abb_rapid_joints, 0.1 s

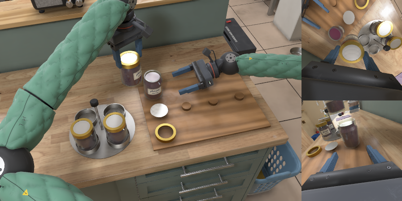R joints 92 30 -97 94 -20 28 -74, 813 156 46, -2 97 -26, 100 2 0, 89. L joints 115 51 -90 94 107 -107 -105, 777 335 233, 0 0 -100, -49 87 0, 70. Torso joints 499. Camera 81 366 811, 65 -9 -75, -18 -98 -5
T_ROB_R: MoveAbsJ [92.5,29.8,-96.6,94.4,-19.8,27.8,-73.8], vmax, fine, tool0;
T_ROB_R: g_MoveTo 89.5;
T_ROB_L: MoveAbsJ [114.5,51.5,-90.4,94.0,106.7,-107.1,-105.5], vmax, fine, tool0;
T_ROB_L: g_MoveTo 70.4;
Set_torso [499.4];

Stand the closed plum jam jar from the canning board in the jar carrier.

T_ROB_L: MoveAbsJ [116.0,56.3,-91.9,94.2,105.8,-108.4,-95.8], vmax, fine, tool0;
T_ROB_L: g_MoveTo 59.7;
